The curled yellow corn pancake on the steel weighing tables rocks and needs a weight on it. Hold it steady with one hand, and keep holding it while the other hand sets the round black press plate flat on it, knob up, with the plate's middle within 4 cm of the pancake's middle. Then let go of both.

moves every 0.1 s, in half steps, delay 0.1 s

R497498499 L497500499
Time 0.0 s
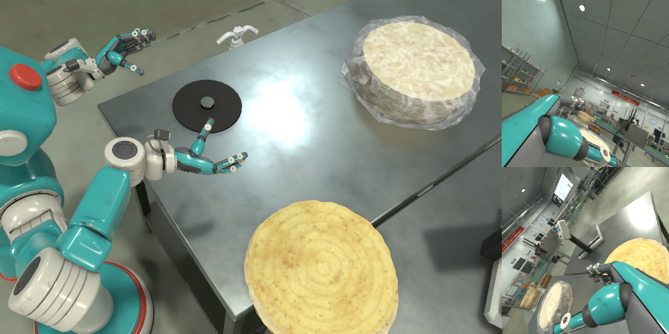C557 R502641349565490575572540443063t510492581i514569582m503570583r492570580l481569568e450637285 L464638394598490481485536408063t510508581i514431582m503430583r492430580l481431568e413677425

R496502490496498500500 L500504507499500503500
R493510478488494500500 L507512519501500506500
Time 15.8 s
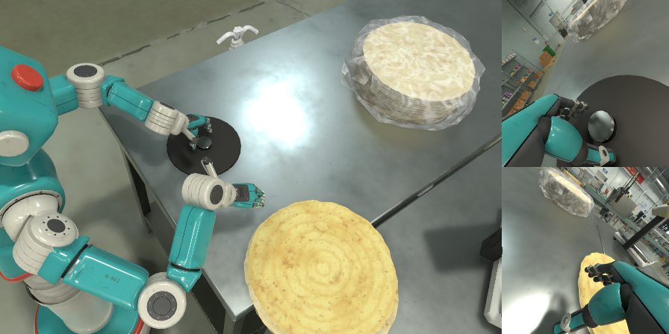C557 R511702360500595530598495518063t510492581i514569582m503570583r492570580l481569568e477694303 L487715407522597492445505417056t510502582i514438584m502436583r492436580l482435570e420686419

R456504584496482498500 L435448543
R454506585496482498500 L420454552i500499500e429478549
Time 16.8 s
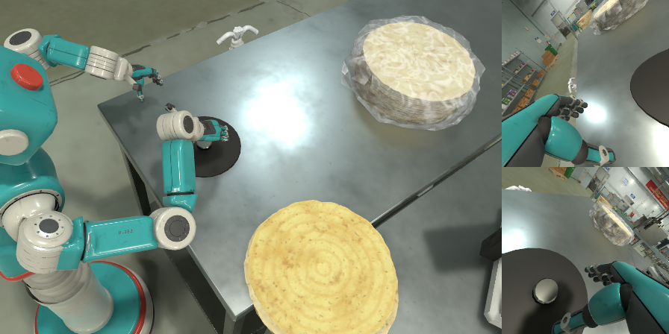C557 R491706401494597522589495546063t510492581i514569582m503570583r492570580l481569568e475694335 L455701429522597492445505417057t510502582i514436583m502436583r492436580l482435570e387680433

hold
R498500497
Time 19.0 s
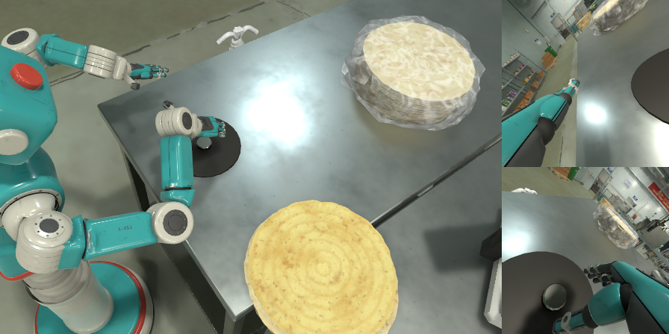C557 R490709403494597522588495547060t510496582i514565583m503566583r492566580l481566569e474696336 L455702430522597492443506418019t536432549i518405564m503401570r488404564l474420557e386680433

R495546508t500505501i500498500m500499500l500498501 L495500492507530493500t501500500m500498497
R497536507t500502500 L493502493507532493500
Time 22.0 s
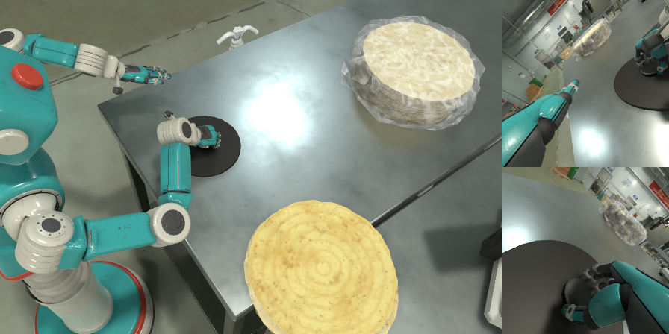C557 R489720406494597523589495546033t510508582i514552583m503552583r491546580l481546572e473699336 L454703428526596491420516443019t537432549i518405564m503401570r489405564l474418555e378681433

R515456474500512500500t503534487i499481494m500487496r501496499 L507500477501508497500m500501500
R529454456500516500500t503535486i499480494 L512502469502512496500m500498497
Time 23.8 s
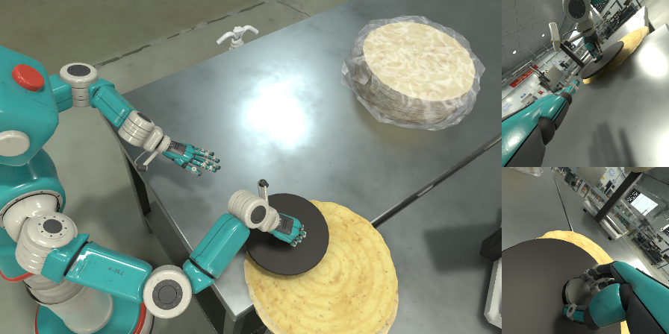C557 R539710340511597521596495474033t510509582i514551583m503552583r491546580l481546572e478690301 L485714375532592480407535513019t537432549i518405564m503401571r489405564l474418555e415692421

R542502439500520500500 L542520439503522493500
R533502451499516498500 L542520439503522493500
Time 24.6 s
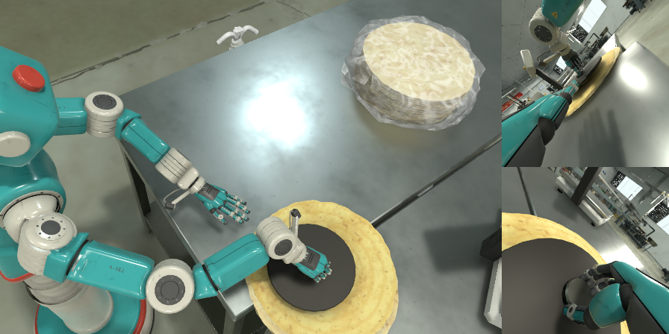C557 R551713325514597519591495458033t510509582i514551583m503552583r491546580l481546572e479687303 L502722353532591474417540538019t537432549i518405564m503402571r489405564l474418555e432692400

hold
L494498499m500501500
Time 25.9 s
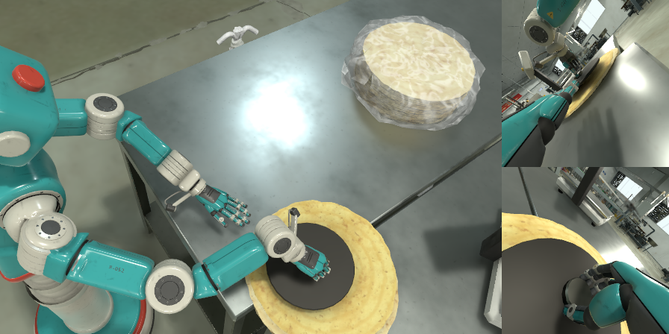C557 R550713325514597519591495458033t510509582i514551583m503552583r491546580l481546572e479687303 L502722352532591474417540539019t537432549i518405564m503401570r489405564l474418555e432692399

R493492500
Re504508510 Le506498501
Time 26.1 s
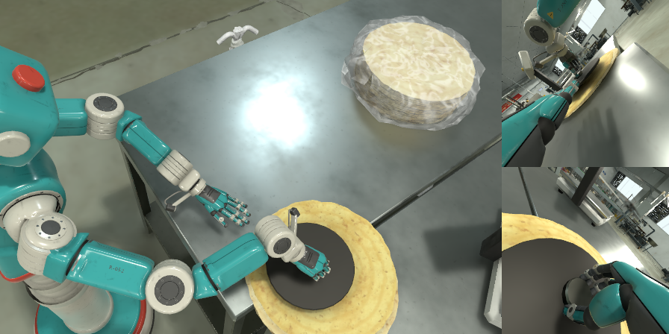C557 R550713325514597519591495458033t510509582i514551583m503552583r491546580l481546572e479687303 L502722352532591474417540539019t537432549i518405564m503402571r489405564l474418555e432692399

Re506514510 Le507504503
Re508518509 Le508510505
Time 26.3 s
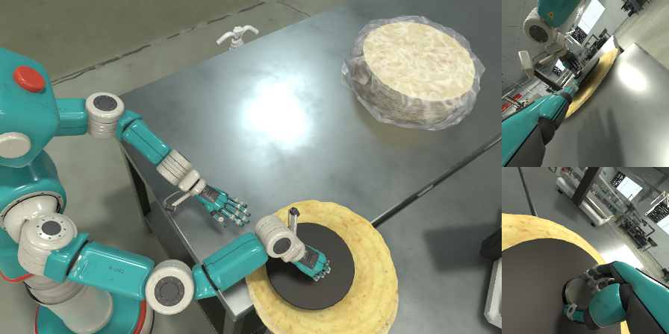C557 R550713325514597519591495458033t510509582i514551583m503552583r491546580l481546572e479689303 L502722352532591474417540539019t537432549i518405564m503401570r489405564l474418555e433692400

R494492499e507518507 Lm500501500e508514505
Re508520509 L494496499m500498497e509516506
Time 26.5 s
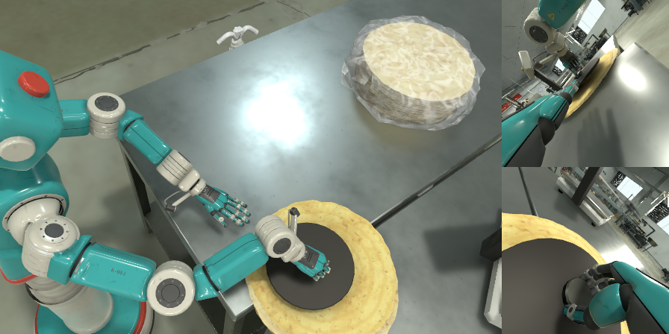C557 R550713325514597519591495458033t510509582i514551583m503552583r491546580l481546572e480691303 L502722352532591474417540539019t537432549i518405564m503401570r489405564l474418555e433694401

Re509522511 Lm500501500e509518506
Re509524511 Lm500497496e509520506
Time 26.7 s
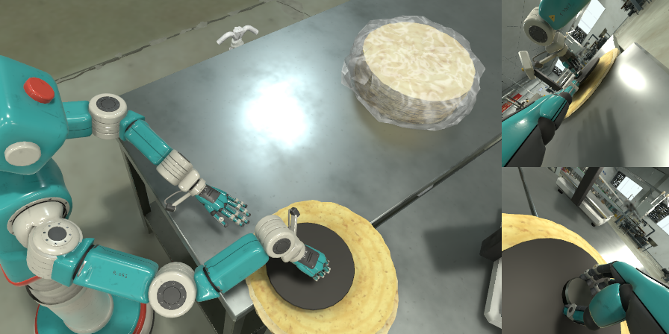C557 R550712325514597519591495458033t510509582i514551583m503552583r491546580l481546572e481694303 L502722352532591474417540539019t537432549i518405564m503402571r489405564l474418555e434696402

Re510524513 Le509520506
Re510522513 Le508520505
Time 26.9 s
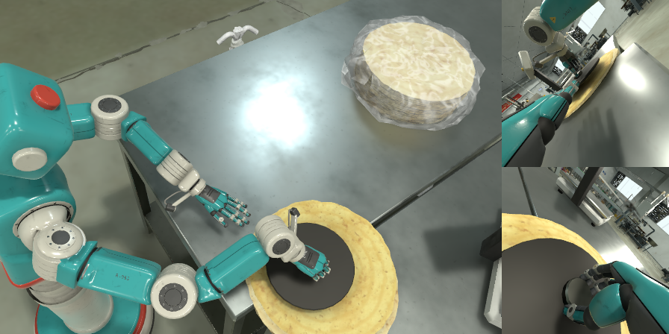C557 R550712325514597519591495458033t510509582i514551583m503552583r491546580l481546572e481696304 L502722352532591474417540539019t537432549i518405564m503402571r489405564l474418555e435698403

Re511520514 Le509520504
Re510520515 Le508518502
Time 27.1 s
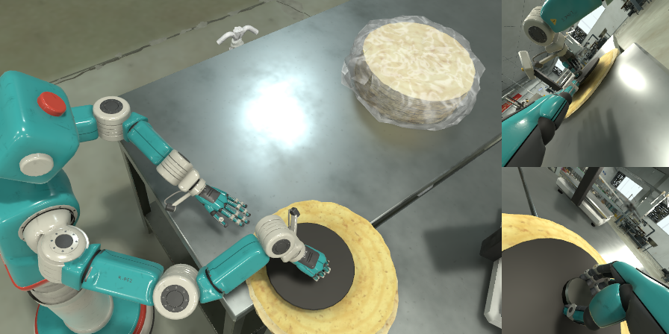C557 R550712325514597519591495458033t510509582i514551583m503552583r491546580l481546572e482698304 L502722352532591474417540539019t537432549i518405564m503401570r489405564l474418555e435699403

Re510518515 Le508516502
R494498501
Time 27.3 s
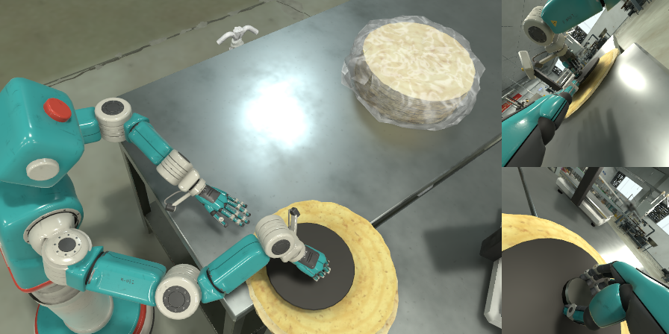C557 R550712325514597519591495458033t510509582i514551583m503552583r491546580l481546572e483700305 L502722352532591474417540539019t537432549i518405564m503401570r489405564l474418555e436701404

Re506510513 L494500501e504514500
Lm500501500e505514497
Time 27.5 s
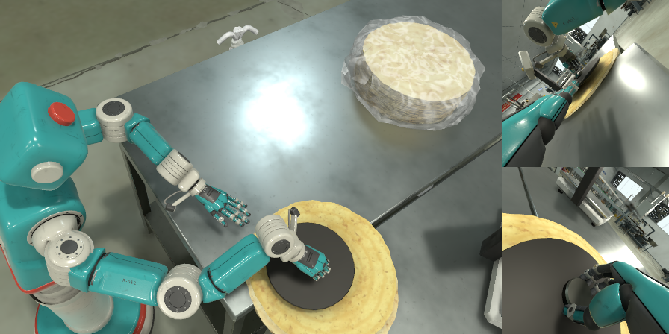C557 R550712325514597519591495458033t510509582i514551583m503552583r491546580l481546572e483702305 L502722352532591474417540539019t537432549i518405564m503401570r489405564l474418555e436702405

R494498499 L496504500m500498497
Rt503535485 L496500498m500501500
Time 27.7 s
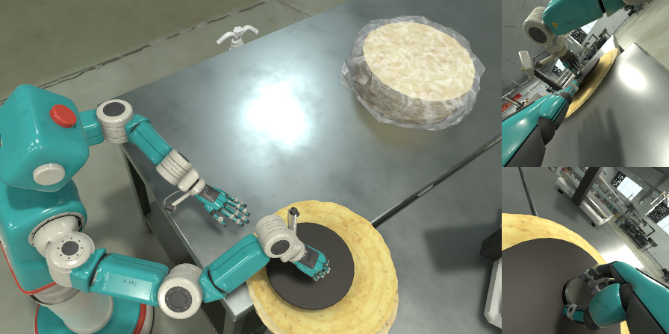C557 R550712325514597519591495458033t510509582i514551583m503552583r491546580l481546572e484703306 L502722352532591474417540539019t537432549i518405564m503402571r489405564l474418555e437704405

Lm500497496
hold
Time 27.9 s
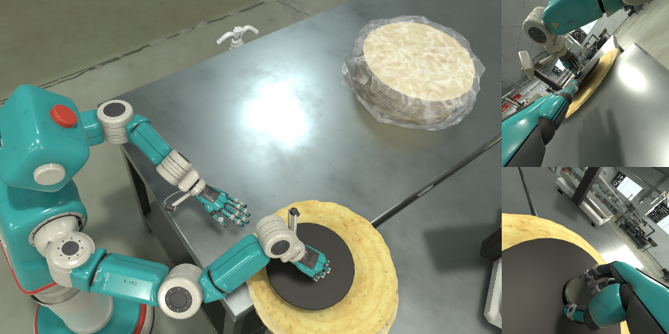C557 R550712325514597519591495458033t510509582i514551583m503552583r491546580l481546572e484703306 L502722352532591474417540539018t537432549i518405564m503402571r489405564l474418555e437704405

hold
R501498502498500501500 L510502494e508492483
R508498502497500502500 L525504487e515484467
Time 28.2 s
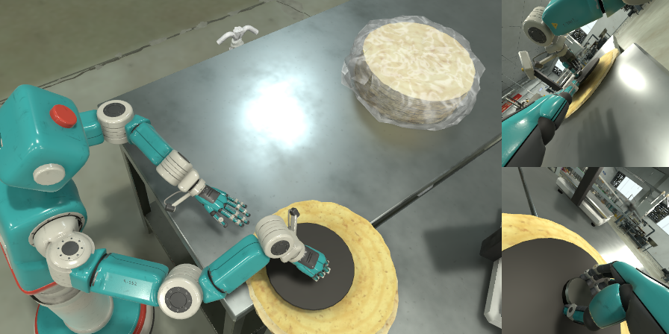C557 R550713325514597519591495458033t510509582i514551583m503552583r491546580l481546572e484703306 L502722352532591474417540539019t537432549i518405564m503401570r489405564l474418555e437703404

R513500502498500504500 L533506482500498500500
R513500502498500504500 L535510481
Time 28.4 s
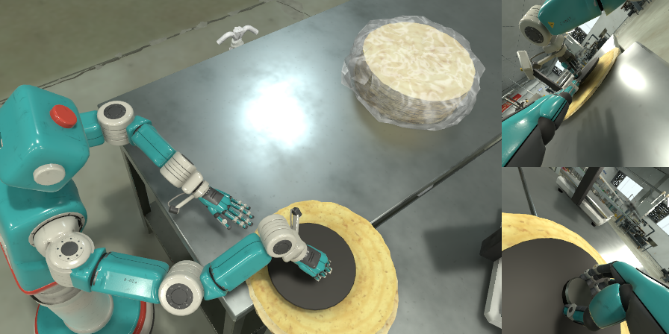C557 R551713325513597518591495458033t510509582i514551583m503552583r491546580l481546572e484702308 L505723350532591474417540539019t537432549i518405564m503401570r489405564l474418555e438702402

R508500502496500505500 L533514482
R506502501 L525516484501498497500m500501500
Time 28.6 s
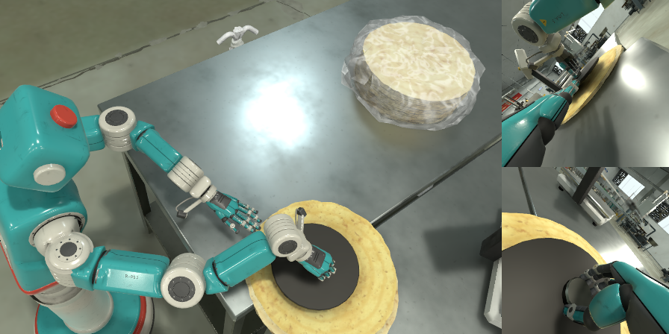C557 R554713325512598517591496458033t510509582i514551583m503552583r491546580l481546572e485700311 L510724348532591474417540538019t537432549i518405564m503401570r489405564l474418555e440702397

R500502500497500502500 L513516490m500498497
R496502500 L504514495
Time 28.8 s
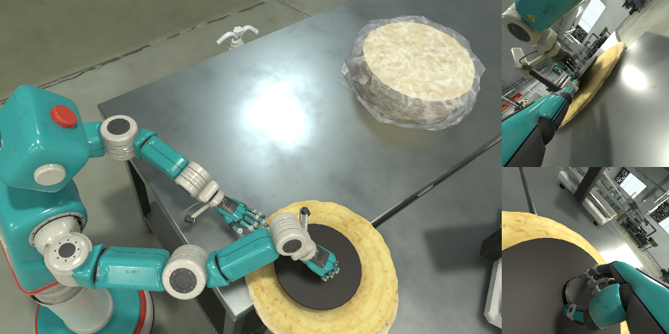C557 R555714325510598516591497458033t510509582i514551583m503552583r491546580l481546572e485697315 L514726346533591475417541538019t537432549i518405564m503402571r489405564l474418555e441703390

hold
L493502500
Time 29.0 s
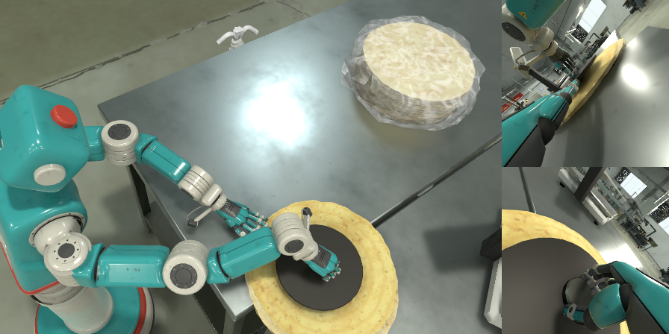C557 R556714325510598515591497458033t510509582i514551583m503552583r491546580l481546572e485697316 L515728346533591475417541538019t537432549i518405564m503401570r489405564l474418555e442704389

Lm500501500
Lm500498497
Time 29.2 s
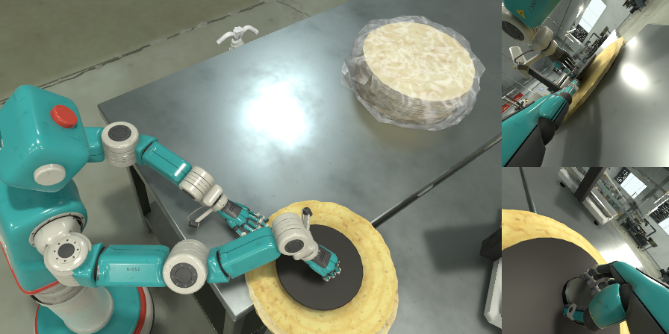C557 R556714325510598515591497458033t510509582i514551583m503552583r491546580l481546572e485697316 L515728346533591475417541538019t537432549i518405564m503401570r489405564l474418555e442704389

Li499502502m500499499r500501501l500501501
Lm499500500r501502502
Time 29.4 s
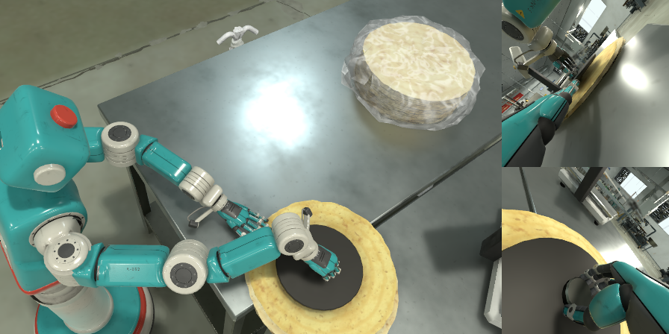C557 R556715325510598515591497458033t510509582i514551583m503552583r491546580l481546572e485697315 L515728346533591475417541538019t537432549i518405564m503402571r489405564l474418555e442704389

Li498501501m499502502
Li498501501r501502502
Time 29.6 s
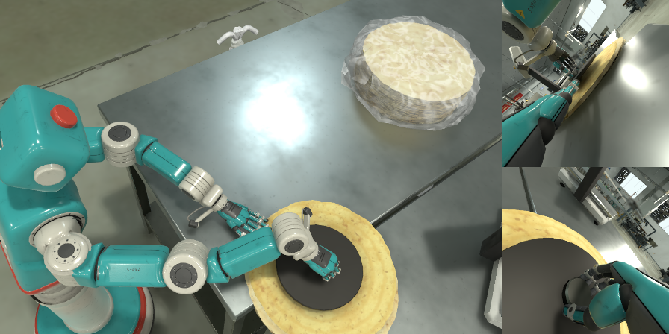C557 R556715325510598515591497458033t510509582i514551583m503552583r491546580l481546572e485697315 L515728346533591475417541538018t537432549i517407566m503401571r489406565l474419556e442704389

Lm500502502r501502502
Lm500502502r501502502
Li500501501m500502502r501502502
Lm500502502r500502502
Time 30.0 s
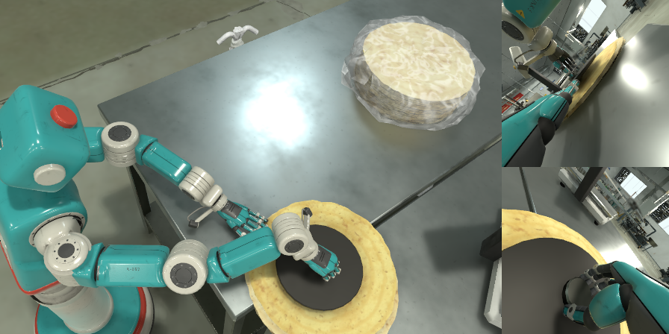C557 R556715325510598515591497458033t510509582i514551583m503552583r491546580l481546572e485697315 L515728346533591475417541538016t537432549i515407566m502404573r490408568l474419556e442704389

Lm500502502r500502502
Li500501501m500502502r500502502
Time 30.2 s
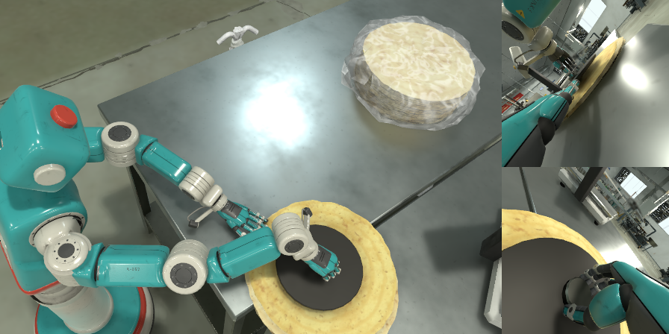C557 R556715325510598515591497458033t510509582i514551583m503552583r491546580l481546572e485697315 L515728346533591475417541538015t537432549i516408567m502405575r490410569l474419556e442704389

Lm500502502r500502502
Lm500502502r500502502
Li500501501r500502502
Lm500502502r500502502
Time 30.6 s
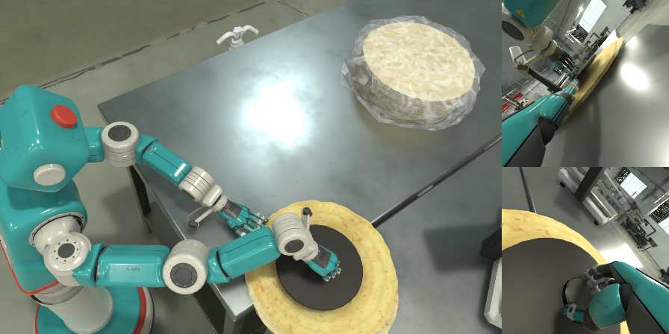C557 R556715325510598515591497458033t510509582i514551583m503552583r491546580l481546572e485697315 L515728346533591475417541538014t537432549i515409568m502407576r490412571l474419556e442704389

R490500499 Lr500502502
R490504499 Li500501501r500502502
R490504499 Lr500502502
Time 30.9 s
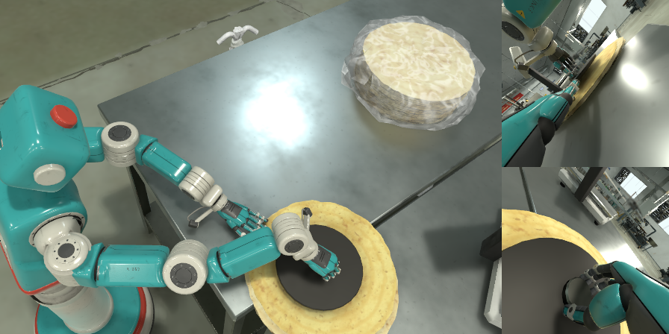C557 R556715325510598515591497458033t510509582i514551583m503552583r491546580l481546572e485697315 L515728346533591475417541538014t537432549i515409568m502408576r490413572l474419556e442704389

R490502499t504535486m500486495 Lm500502501r500502502
Li500501501m500502501r500502502
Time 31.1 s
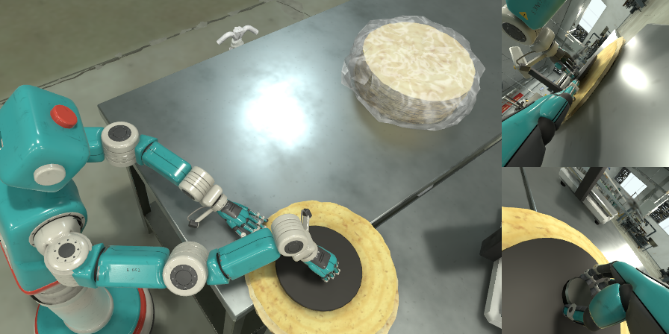C557 R556716325510598515591497458033t510509582i514551583m503552583r491546580l481546572e485698315 L515728346533591475417541538013t537432549i515410569m502408577r490414573l474419556e442704389

Lr501502502
Lm500501501r501502502
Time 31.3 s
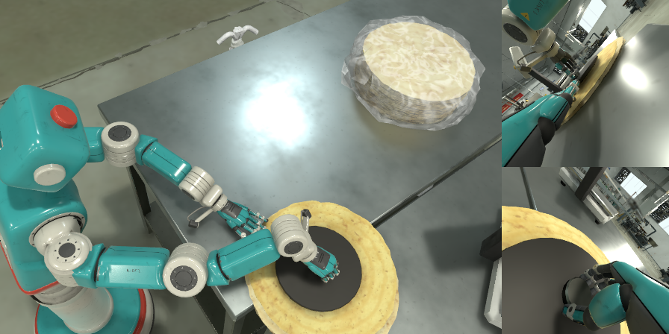C557 R556716325510598515591498458033t511509582i513551583m501551583r492545580l481546572e485698314 L515728346533591475417541538012t537432549i515411569m502409577r490414574l474419556e442704389

Li500501501
hold
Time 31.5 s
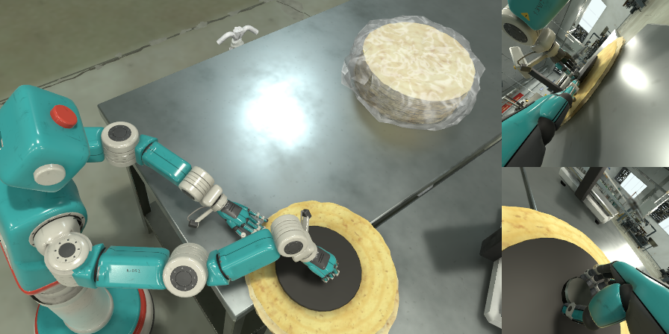C557 R556716325510598515591497458033t512509582i513551583m501551583r492545580l481546572e485698314 L515728346533591475417541538012t537432549i515411570m502409578r491415575l474419556e442704389

Rt501535485
Li500501501m500502501
R488496500
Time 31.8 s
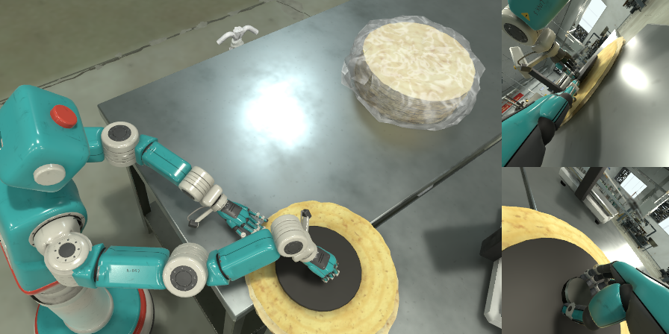C557 R556716325510598515591497458033t512509582i513551583m501551583r492545580l481546572e485698314 L515728346533591475417541538011t537432549i515412571m502410578r491415575l474419556e442704389

hold
Rt500535485m502487495 Li500501501
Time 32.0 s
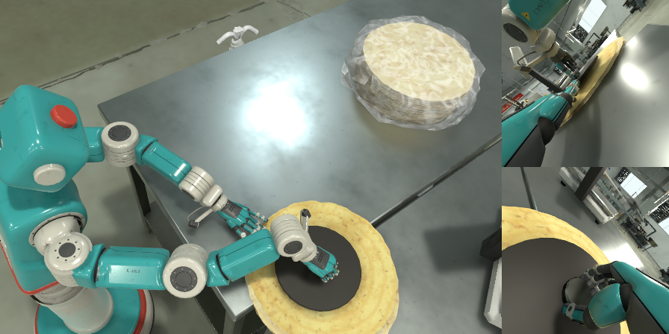C557 R555716325510598515591497458033t512509582i513551583m501551583r492545580l481546572e485699314 L515728346533591475417541538011t537432549i515412571m503410578r491415575l474419556e442704389

hold
hold
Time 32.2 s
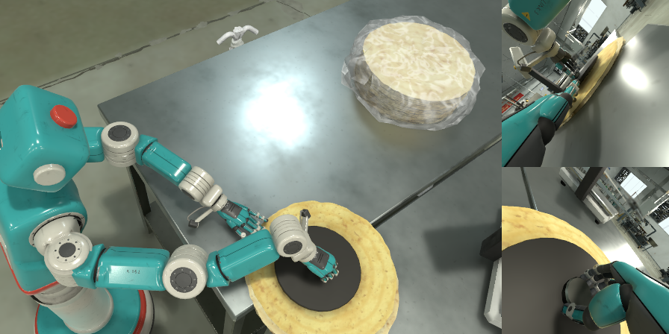C557 R555716325510598515591497458033t511509582i513551583m502551583r491545580l481546572e485699314 L515728346533591475417541538011t537432549i515413572m503410578r491415575l474419556e442704389

Li500501501
R493498500
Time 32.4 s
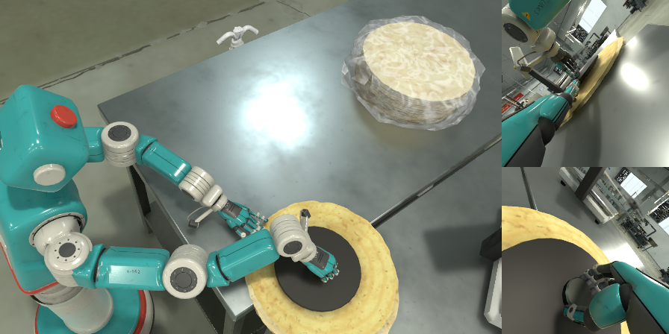C557 R555716325510598515591497458033t509509582i514551583m502552583r491546580l481546572e485699314 L515728346533591475417541538011t537432549i515413572m503410578r491415575l474419556e442704389

R493500500
Lm500501501r500502501
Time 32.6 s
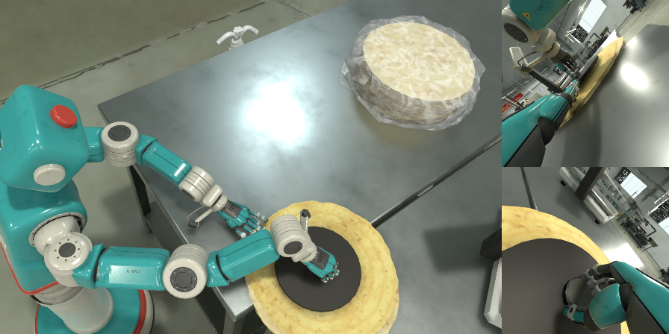C557 R555716325510598515591497458033t509509582i514551583m502552583r491546580l481546572e485699314 L515728346533591475417541538010t537432549i515413572m503410578r491415575l474419556e442704389

R490498499 Li500501501
R490498499
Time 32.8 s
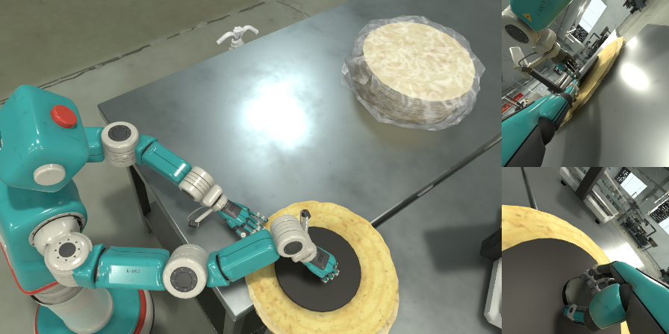C557 R555717325510598515591497458033t509509582i514551583m502552583r491546580l481546572e485699314 L515728346533591475417541538010t537432549i515414573m503410578r491415575l474419556e442704389

R490500499 Li500501501
R491500501 Li500502501
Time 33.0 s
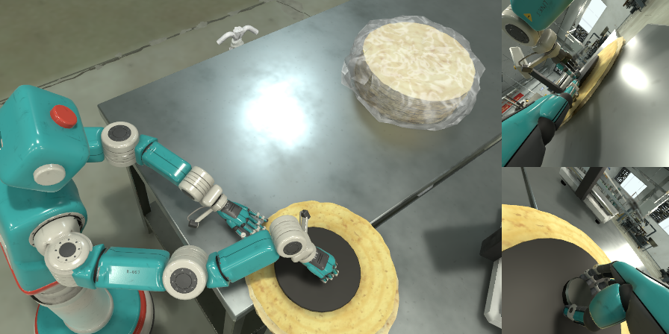C557 R555717325510598515591497458033t509509582i514551583m502552583r491546580l481546572e485699314 L515728346533591475417541538010t537432549i515414573m503410578r491415575l474419556e442704389

R493500500 Lm499501501
hold
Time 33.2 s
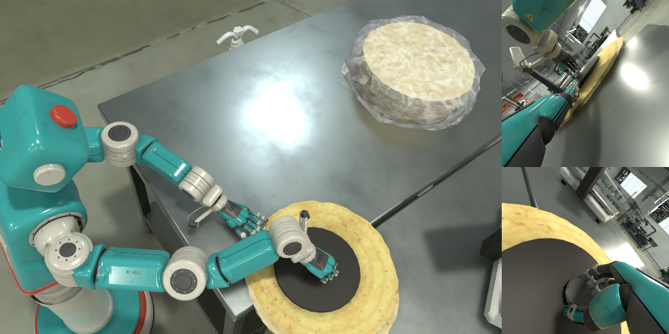C557 R555717325510598515591497458033t509509582i514551583m502552583r491546580l481546572e485700313 L515728346533591475417541538009t537432549i515416574m503410578r491415575l474419556e442704389

R491498501 Li500501501
R491498501 Lm500501501
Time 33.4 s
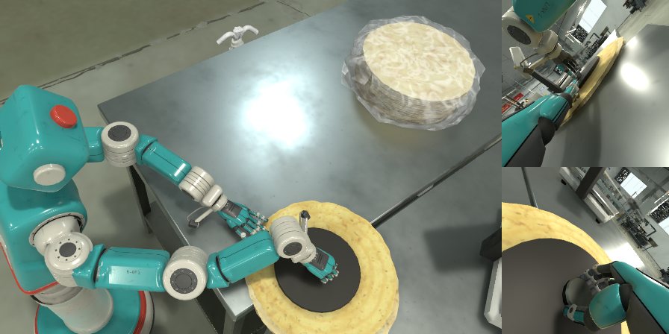C557 R555718325510598515591497458033t509509582i514551583m502552583r491546580l481546572e485700313 L515728346533591475417541538009t537432549i515416574m502410578r491415575l474419556e442704389

R492500498
hold
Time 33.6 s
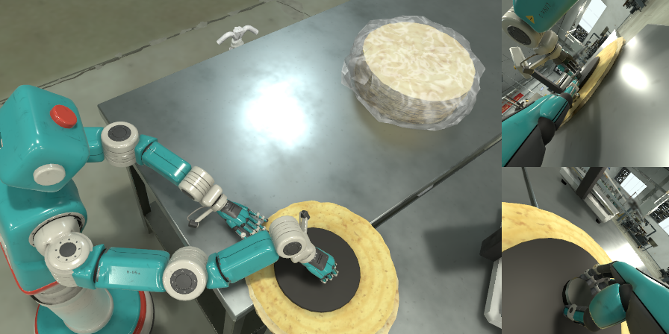C557 R555718325510598515591497458033t509509582i514551583m502552583r491546580l481546572e485700313 L515728346533591475417541538009t537432549i515417575m503410578r491415575l474419556e442704389

R493496500 Li500501501
hold
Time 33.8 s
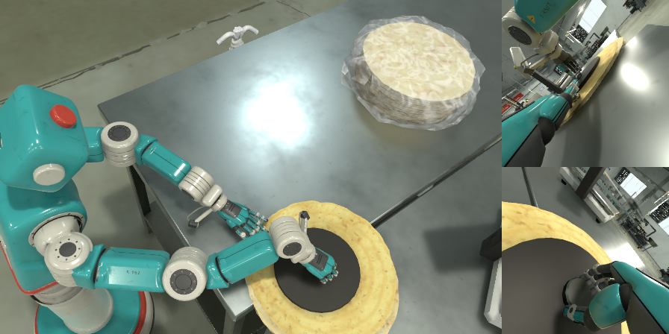C557 R555718325510598515591497458033t509509582i514551583m502552583r491546580l481546572e485700313 L515728346533591475417541538009t537432549i515417575m503410578r491415575l474419556e442704389

R491496501
Li500502501
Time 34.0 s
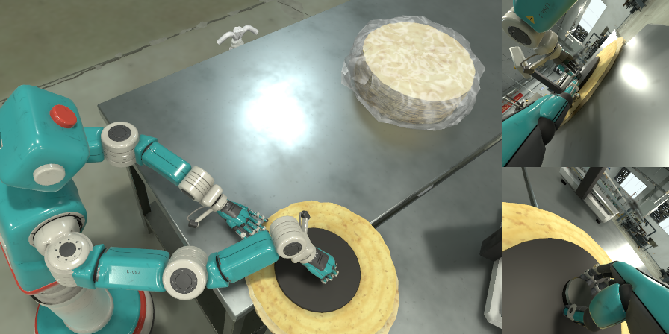C557 R555718325510598515591497458033t509509582i514551583m502552583r491546580l481546572e485700314 L515728346533591475417541538009t537432549i515417575m503410578r491415575l474419556e442704389

Li499502501
Li499501501
R493498500t502528491i499485496m501489497r501497499
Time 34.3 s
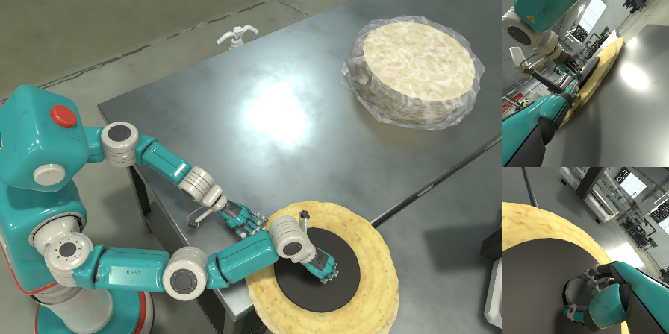C557 R555718325510598515591497458033t509509582i514551583m502552583r491546580l481546572e485700313 L515728346533591475417541538008t537432549i515418576m503410578r491415575l474419556e442704389

Rt500510499i500495500m500496500r500499500
Rt500499500i500501500m500501500r500501500l500501500
Rt500497500i500503500m500503500r500503500l500504500
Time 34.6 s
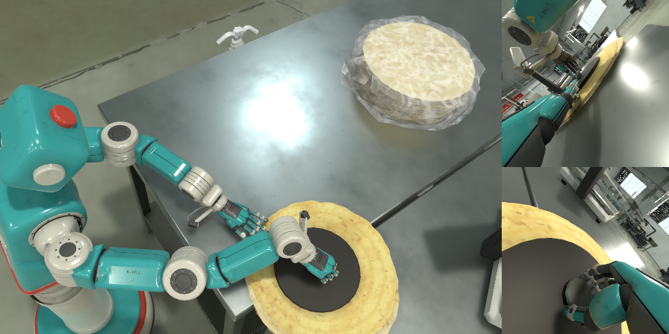C557 R555718325510598515591497458035t509508582i514552583m502552583r491546580l481546572e485700313 L515728346533591475417541538008t537432549i514418576m503410578r491415575l474419556e442704389

Rt500496499i500505500m500505500r500506500l500506500
Rt500485498i500516499m500516499r500515500l499517498 Lr500501501
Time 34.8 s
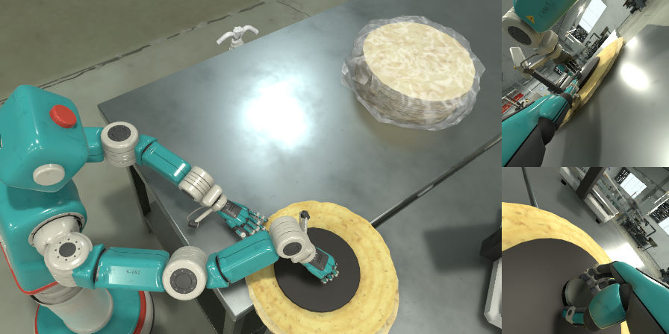C557 R555718325510598515591497458037t509506582i514553583m502554583r491547580l481547572e485700313 L515728346533591475417541538008t537432549i514418576m503410578r491415575l474419556e442704389

Rt501489500i500513500m500512500r500516500l500515498
Rt500494500i500506499m500506499
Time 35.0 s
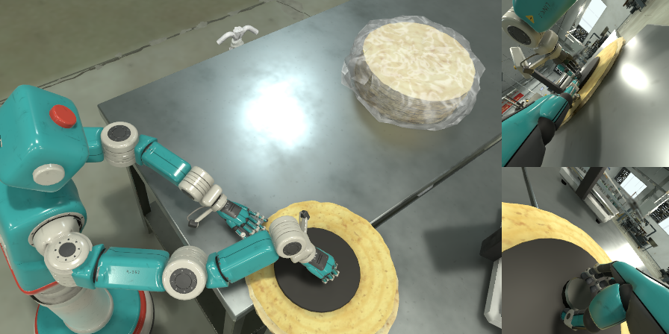C557 R555718325510598515591497458046t509502582i514558583m502559583r491553580l481554572e485700314 L515728346533591475417541538008t537432549i514418576m503410578r491415575l474419556e442704389

Rt500501501i500498500
R492490498t500503500
